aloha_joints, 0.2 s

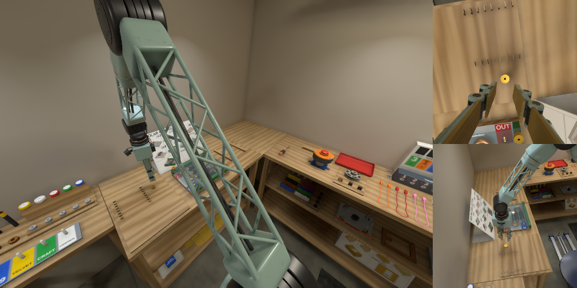R joints 3 40 104 -1 36 -74, 791 -46 115, 0 -1 -100, 95 -31 1, 40. Torso joints 158. Base. Camera 43 147 759, 60 -60 -53, -71 -71 0
[0.054, 0.693, 1.820, -0.023, 0.626, -1.292, 0.23, 0.158, 0.000, 0.000, 0.000]

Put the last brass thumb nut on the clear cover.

[0.047, 0.717, 1.831, -0.001, 0.592, -1.432, 0.23, 0.158, 0.000, 0.000, 0.000]
